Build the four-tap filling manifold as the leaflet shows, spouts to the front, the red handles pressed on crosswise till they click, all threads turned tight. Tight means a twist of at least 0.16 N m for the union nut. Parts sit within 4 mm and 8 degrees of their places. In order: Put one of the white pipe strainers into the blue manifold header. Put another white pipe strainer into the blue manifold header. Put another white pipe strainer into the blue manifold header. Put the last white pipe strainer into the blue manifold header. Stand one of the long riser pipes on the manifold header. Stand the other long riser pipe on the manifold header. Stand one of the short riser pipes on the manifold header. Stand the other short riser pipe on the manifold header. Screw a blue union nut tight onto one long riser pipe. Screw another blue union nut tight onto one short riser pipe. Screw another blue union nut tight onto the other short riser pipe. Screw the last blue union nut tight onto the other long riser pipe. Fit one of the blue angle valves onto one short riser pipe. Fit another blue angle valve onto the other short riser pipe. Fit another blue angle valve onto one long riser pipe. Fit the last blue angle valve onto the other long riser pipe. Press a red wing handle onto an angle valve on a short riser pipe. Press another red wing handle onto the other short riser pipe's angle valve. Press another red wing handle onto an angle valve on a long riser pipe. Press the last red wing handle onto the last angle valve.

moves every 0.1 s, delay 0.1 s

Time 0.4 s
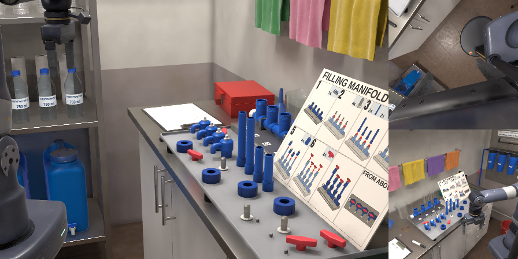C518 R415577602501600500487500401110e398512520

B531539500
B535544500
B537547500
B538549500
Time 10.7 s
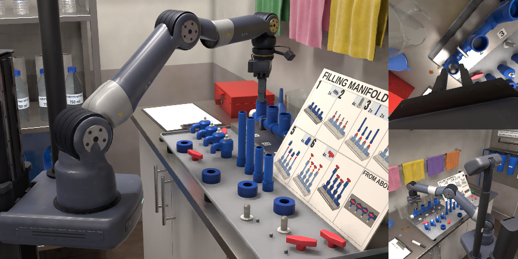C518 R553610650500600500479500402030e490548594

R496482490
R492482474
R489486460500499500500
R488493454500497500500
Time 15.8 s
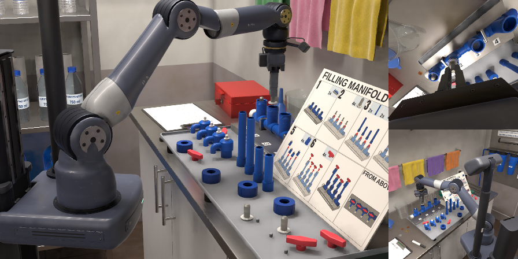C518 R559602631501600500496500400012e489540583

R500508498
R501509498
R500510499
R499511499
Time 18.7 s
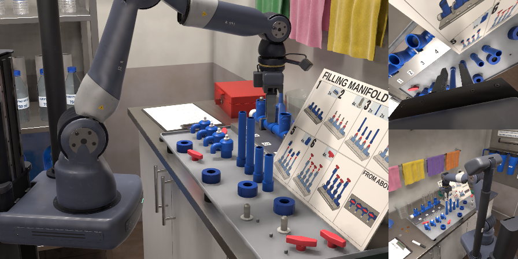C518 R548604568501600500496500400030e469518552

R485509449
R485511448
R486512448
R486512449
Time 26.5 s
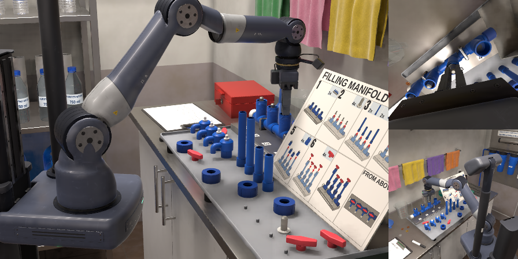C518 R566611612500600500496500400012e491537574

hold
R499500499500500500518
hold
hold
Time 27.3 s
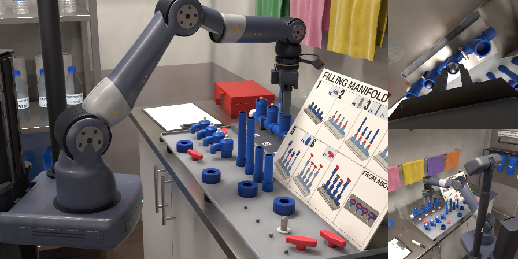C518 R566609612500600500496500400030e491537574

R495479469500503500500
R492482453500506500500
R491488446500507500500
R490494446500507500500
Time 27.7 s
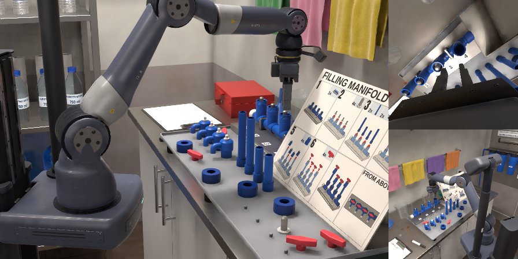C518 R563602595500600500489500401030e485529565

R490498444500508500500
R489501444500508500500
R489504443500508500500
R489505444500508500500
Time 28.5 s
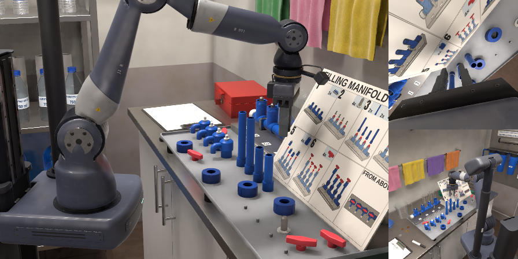C518 R554607547500600500466500406030e474520546

R491511445500504500500
R491513446
R491514446499501500500
R492513446
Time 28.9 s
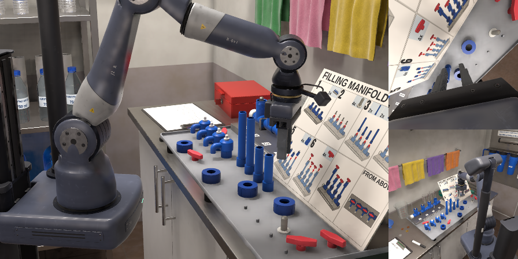C518 R550612524499600501462500407030e474520538

R493514445
R493515446
R495515449
R496515456
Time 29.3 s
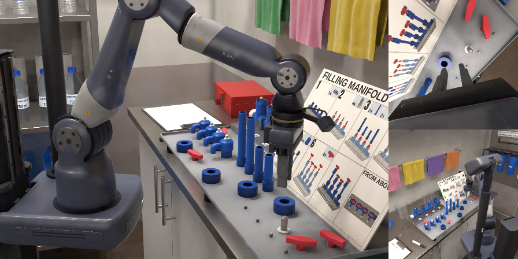C518 R547619501499600501462500407030e477523528

R497514466
R498511479
R498505491
hold
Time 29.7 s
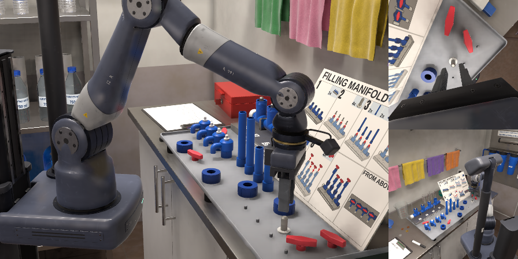C518 R546624490499600500462500407030e479526523

hold
R500499500
R500505500
R499516502
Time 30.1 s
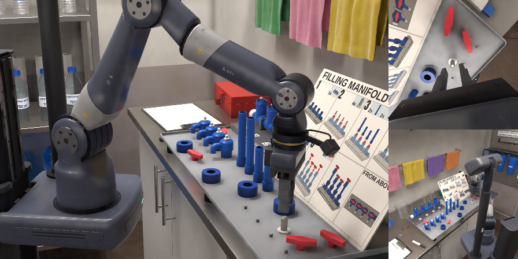C518 R546624490499600500462500407030e479526523

R499520502
R499516501
R499509500
hold
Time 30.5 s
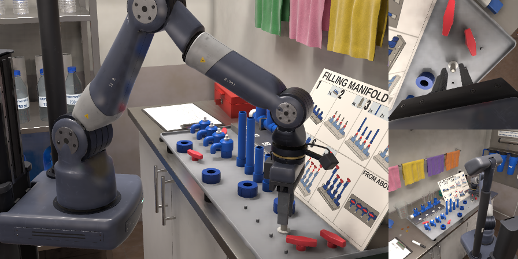C518 R546631491499600500462500407030e482528522

hold
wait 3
R499500502
hold
hold
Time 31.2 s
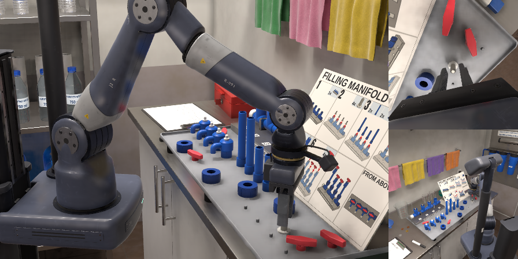C518 R546631491499600500462500407030e482528522

hold
R500499500500500500470
hold
hold
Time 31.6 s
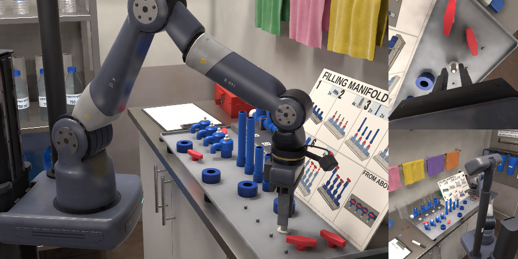C518 R546631491499600500462500407019e482528522

hold
hold
R499500500
R499495500
R499487500
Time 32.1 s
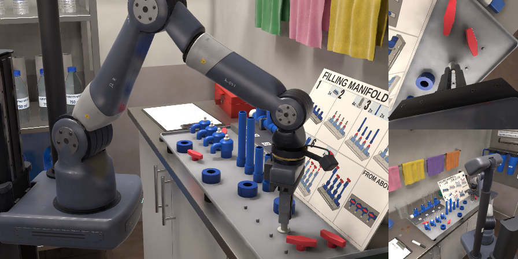C518 R546631491499600500462500407012e482528522

R496478509
R490473524
R486472538500501500500
R485475544500503500500
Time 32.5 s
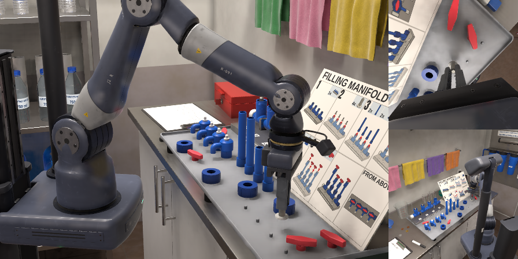C518 R544622498500600500462500407012e474522529

R487477546500504500500
R489479547501504500500
R492480548501504500500
R495481550501505501500
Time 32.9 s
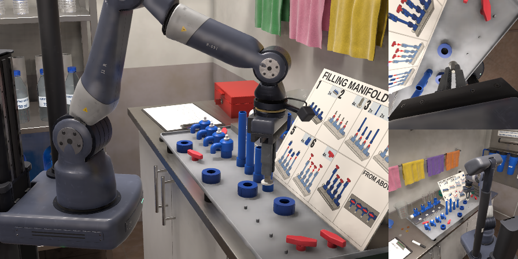C518 R539612519500600500457500410012e464516538

R499482550501505501500
R502483551501504500500
R505484551501504500500
R509486549501504500500
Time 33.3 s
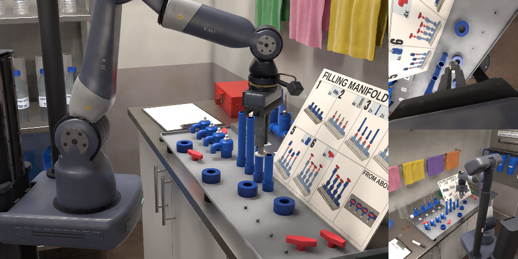C518 R539605541500600500451500413012e461515545

R514488549500503500500
R517490549500502500500
R520492547
R524493546
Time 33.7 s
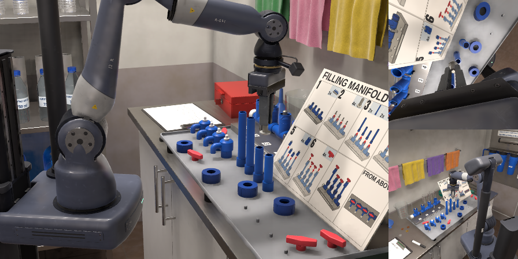C518 R546600562499600499447499415012e468517551

R527495544
R530498543
R532501539
R533504535
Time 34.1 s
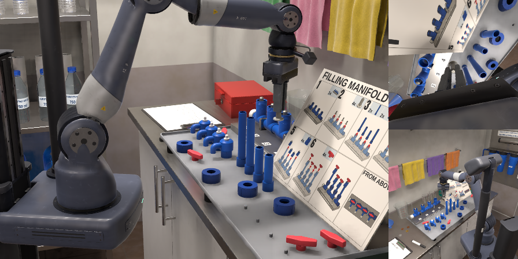C518 R559598581499600499447499415012e481525559

R530507529
R523509521
R514507512501501499500
R505503504
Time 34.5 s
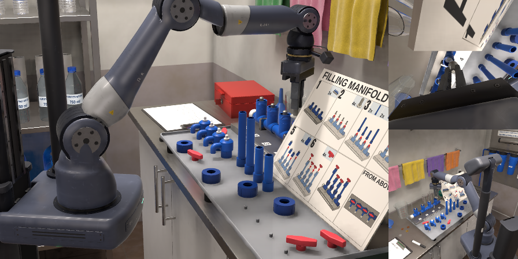C518 R571601593499600500447499415012e492534565

hold
hold
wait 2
R499498498
hold
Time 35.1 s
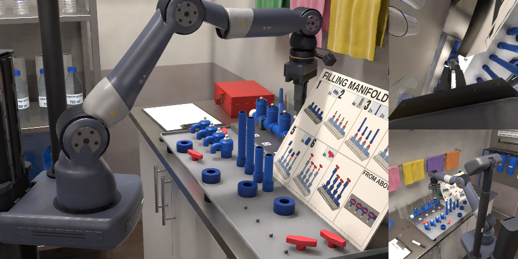C518 R572602593500600500447500415012e492534565

hold
hold
R499503499
R499506499499500499500
R500508498
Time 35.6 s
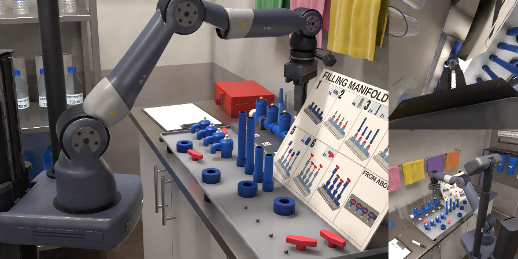C518 R572603593500600500447500415012e492534565

R500508497
R499510498
R499512499
R499512499
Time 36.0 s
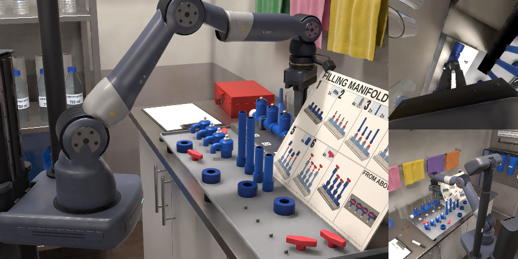C518 R572608593500600499447500415012e493535565

R499510499
R499506499
hold
hold
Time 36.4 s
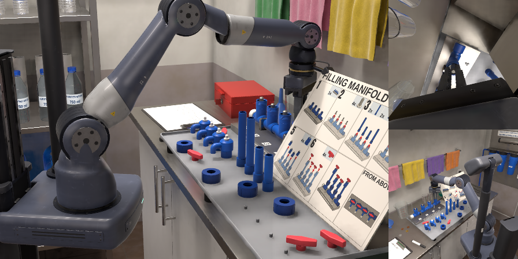C518 R572611593501600499447500415012e493535566

R499500499500500500526
hold
hold
hold
hold
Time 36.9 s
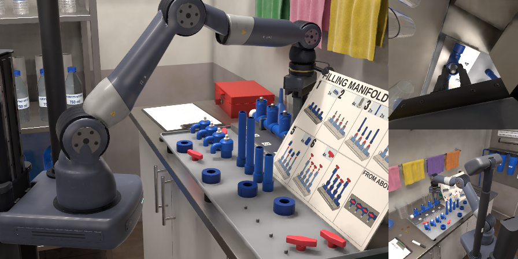C518 R572611593500600499447500415034e493535566

hold
R499495499
R499487499
R491480496500498499500
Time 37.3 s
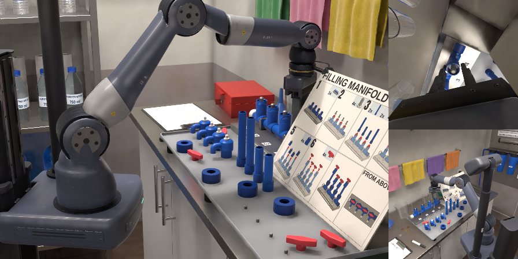C518 R572610593500600499447500415038e493535566

R477477491499496497500
R465477488497493495500
R459478486496490494500
R457482486496488493500
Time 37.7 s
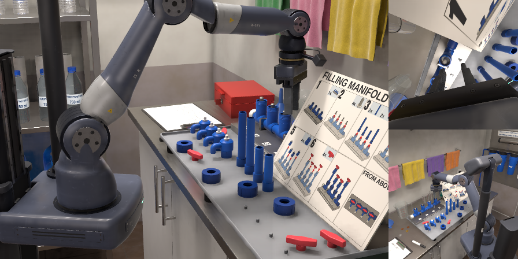C518 R561601590506600497454500411038e477523561

R457485486497488492500
R457488487497488492500
R458494487497489492500
R463501489498490494500
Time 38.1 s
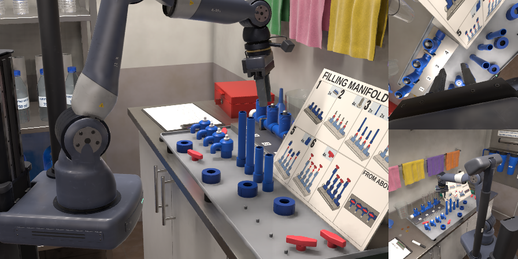C518 R543595584519598494470500405038e455514554

R472505491499493496500
R483506494500496498500
R492503497500499499500
hold
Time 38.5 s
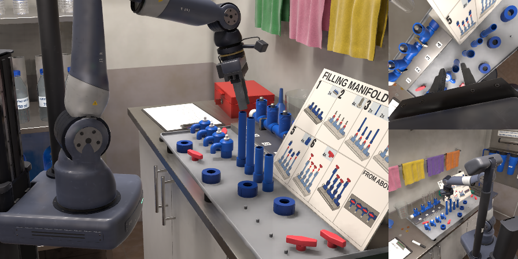C518 R533597581525597495479500402038e446512550

hold
hold
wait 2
R501500499
hold
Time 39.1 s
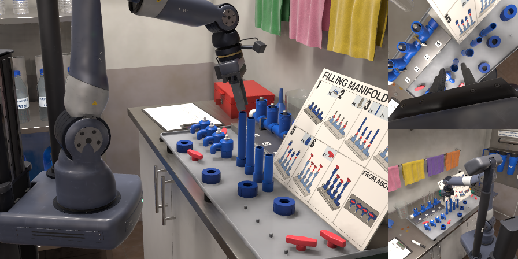C518 R533597581525597494479500402038e446512551

hold
hold
R499512499
R500524498
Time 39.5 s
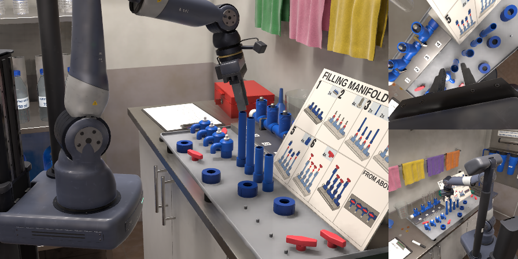C518 R533598581525597495479500402038e447512551

R501528498
R501524498
R501519499
R501512499
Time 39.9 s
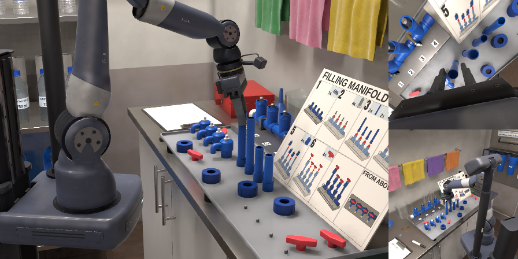C518 R533609581525597494479500402038e451513553

R500506499
hold
hold
hold
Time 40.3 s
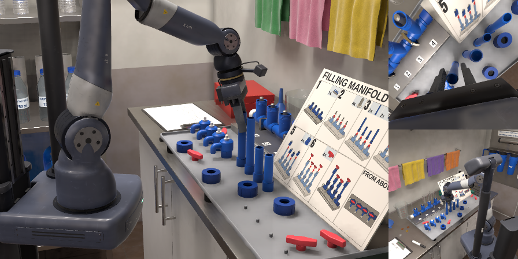C518 R534612581525597494479500402038e452513553

R499499499500500500462
hold
hold
hold
hold
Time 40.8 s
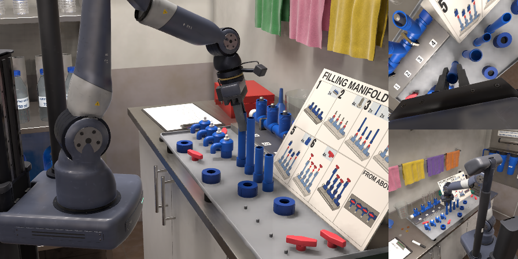C518 R534611581525597494479500402020e452513553

hold
R500495500
R500485500
R500476499
R500470499
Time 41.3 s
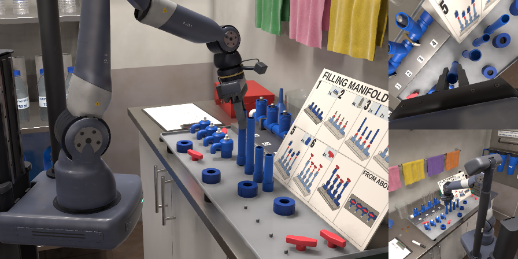C518 R534607581525597494479500402020e450512552

R502469509500498500500
R507472527500496500500
R512474542500495500500
R514477548500494500500
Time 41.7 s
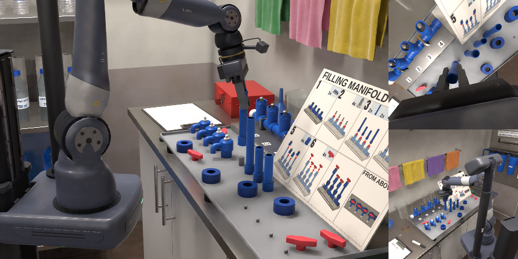C518 R536595589525597495482500402020e451513554

R514478548500494500500
R514479549501494500500
R514479549501494500500
R514479548501494499500
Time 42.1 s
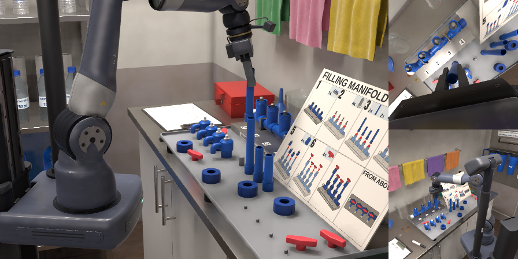C518 R542585610525597497491500400020e461517564

R515481548501496499500
R515484550500498500500
R515490550500499500500
R515495549
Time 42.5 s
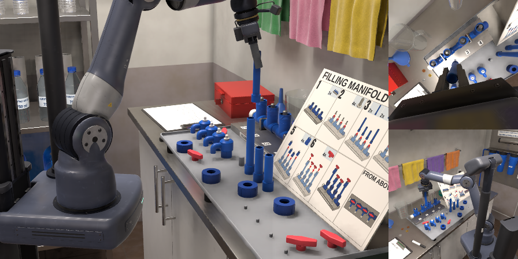C518 R549578632525597498496499400020e472526579

R513501543
R510505534
R506505521
R502502509
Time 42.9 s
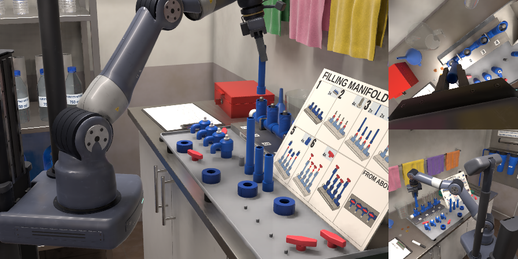C518 R554579649526597499496500400020e481539591

R499500501
hold
hold
R498504499
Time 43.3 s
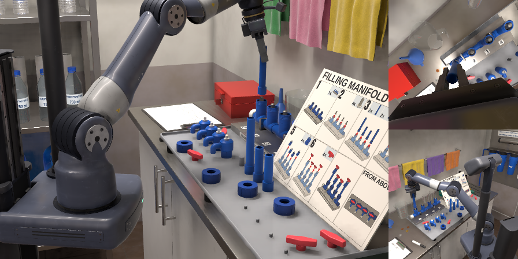C518 R555579650526597499496500400020e481539592

R497508498
R498508498
R499507499
R501508499
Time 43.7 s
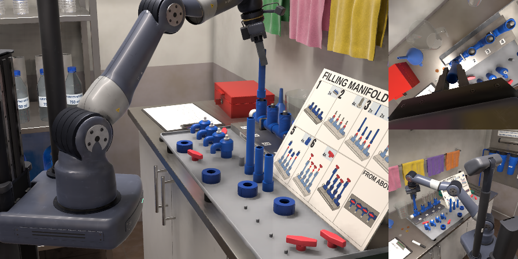C518 R554583650526597499496500400020e480538591

R501508498
R500508498
R499508499
R499509499
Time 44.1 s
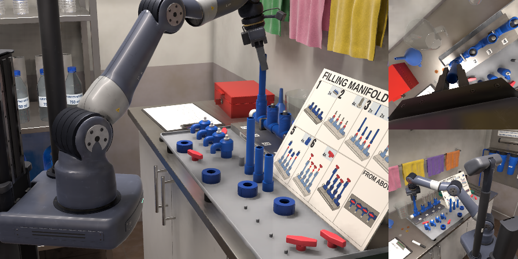C518 R555587650526597499496500400020e480537591

R498509499
hold
hold
R499500499
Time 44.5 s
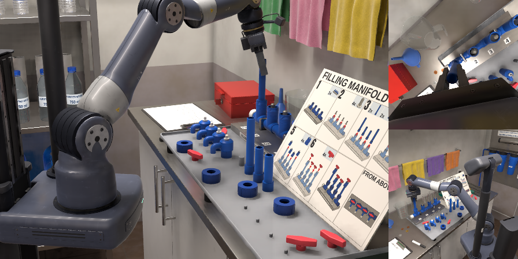C518 R555590650526597499496500400020e480537590

hold
R499500498501500500518
hold
hold
hold
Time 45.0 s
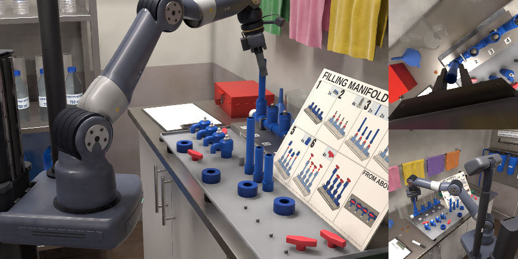C518 R555590650526597500496501400038e479537590

R498497499
R489487500
R478476498499500500500
R471473489499498502500
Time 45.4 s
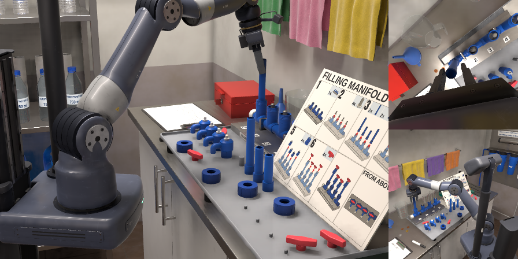C518 R550585650526597499496500400038e476534589

R467477478500497505500
R470486466500496506500
R474494457500496507500
R480500452499495508500
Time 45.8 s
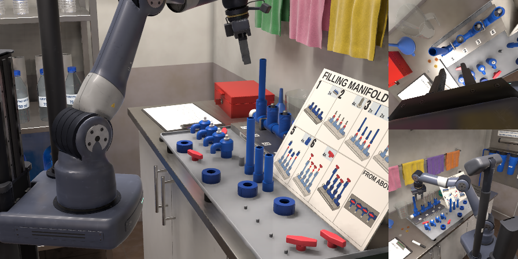C518 R537579637518598500502500400038e467523577

R485504451499495508500
R491508451499495508500
R496510449499495508500
R501511449499496508500
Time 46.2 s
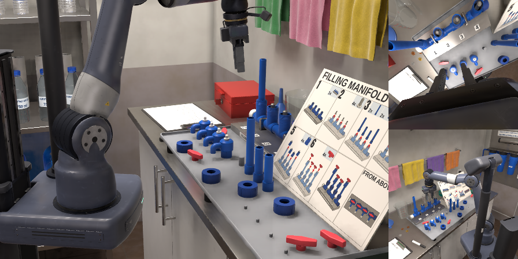C518 R533582616507600501510500400038e461517565

R503512450499497507500
R504512450499498504500
R505512450
R505512451499499500500
